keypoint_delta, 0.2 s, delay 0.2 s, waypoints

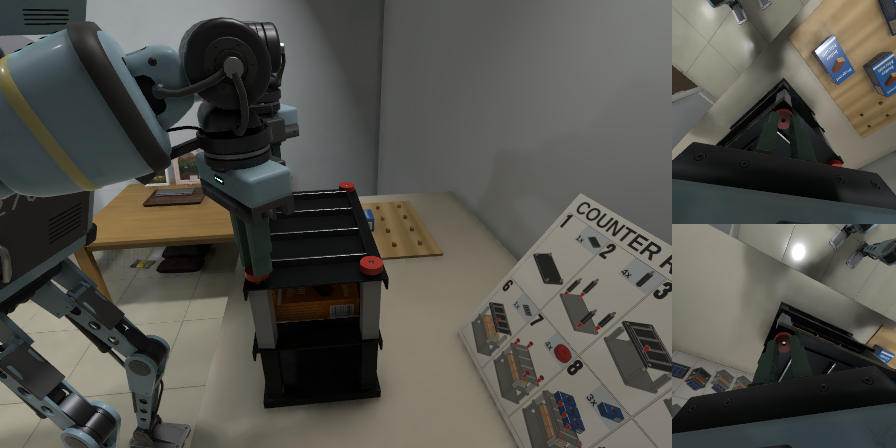R -98 234 341, 0 100 0, -67 0 74, 17. L -122 234 584, 0 100 0, 76 -1 65, 17. Base. Camera 1307, -1 48 88, 100 2 0

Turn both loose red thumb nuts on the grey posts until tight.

R503498500510500522486500478 L503498498477500512519500488 B500500500
